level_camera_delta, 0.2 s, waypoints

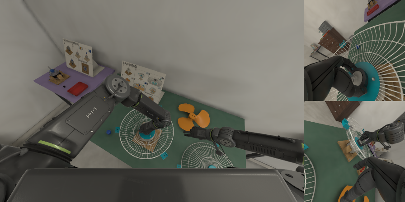R 252 640 190, 4 97 24, -97 -2 26, 79, tips 13 -7 104, 20 83 106, 6 87 105, -9 33 56, -18 33 51. L -34 660 233, 0 100 0, 99 0 13, 50, tips 18 -8 105, 20 -71 105, 4 -70 106, -8 -36 47, -18 -35 43. Base. Head 0 54. Camera 790, 0 81 58, 100 0 0

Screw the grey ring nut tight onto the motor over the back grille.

R509509520488502502499t500499499i500502499m500498500r500500499l501500499 L500500499499502500501t498500500i499499500m500499500r500501501l500500500 B500500500 E501500
